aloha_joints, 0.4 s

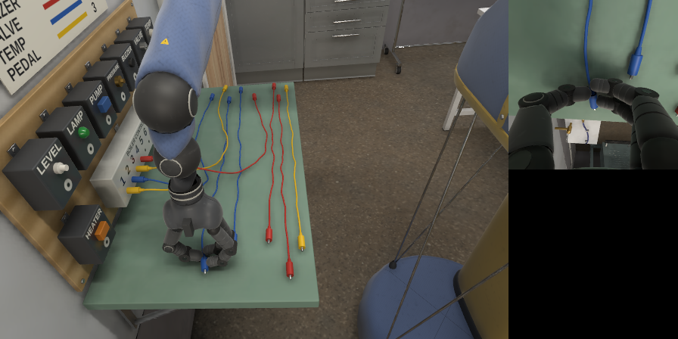R joints 95 6 -118 94 -56 3 -4, 711 145 811, 0 11 -99, -100 -3 0, 2, tips 0 -15 158, 15 4 160, -15 16 161. Torso joints 734. Base. Camera 534 523 1410, 10 -73 -67, -99 -4 -9
[1.654, 0.112, -2.065, 1.638, -0.974, 0.051, -0.074, 0.02, 0.000, -0.015, 0.158, 0.015, 0.004, 0.160, -0.015, 0.016, 0.161, 0.734, 0.000, 0.000, 0.000]

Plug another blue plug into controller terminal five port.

[1.671, 0.118, -2.052, 1.649, -0.988, 0.063, -0.068, 0.00, 0.000, -0.007, 0.154, 0.015, -0.002, 0.156, -0.015, 0.007, 0.156, 0.734, 0.000, 0.000, 0.000]
